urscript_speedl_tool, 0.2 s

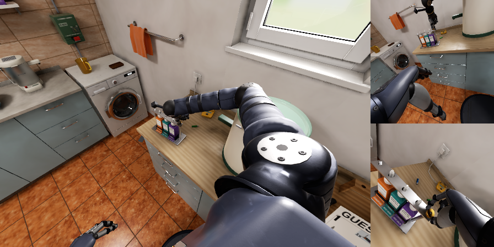R -34 603 571, 0 100 0, 40 0 92, 2, tips 2 35 124, 28 58 124, 7 45 69, -10 42 62, -21 41 56. L -263 631 20, 33 94 7, -7 10 -99, 96, tips 15 12 123, 21 -106 124, 4 -106 125, -13 -107 122, -28 -104 102. Base. Head -44 47. Camera 777, 0 73 68, 100 0 0

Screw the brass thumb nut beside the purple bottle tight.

speedl(in_tool([0.000, 0.000, 0.000, 0.00, 0.00, 0.00]), a=5) # right
rq_move(255) # right
set_thumb([0.006, -0.007, 0.000]) # right
set_index([-0.008, 0.003, -0.001]) # right
set_middle([0.000, 0.000, 0.000]) # right
set_ring([0.000, 0.000, 0.000]) # right
set_little([0.000, 0.000, 0.000]) # right
speedl(in_tool([0.000, 0.000, 0.000, 0.00, 0.00, 0.00]), a=5) # left
rq_move(0) # left
set_thumb([0.000, 0.000, 0.000]) # left
set_index([0.000, 0.000, 0.000]) # left
set_middle([0.000, 0.000, 0.000]) # left
set_ring([0.000, 0.000, 0.000]) # left
set_little([0.000, 0.000, 0.000]) # left
set_base([0.000, 0.000, 0.00])
set_head([0.00, 0.00])
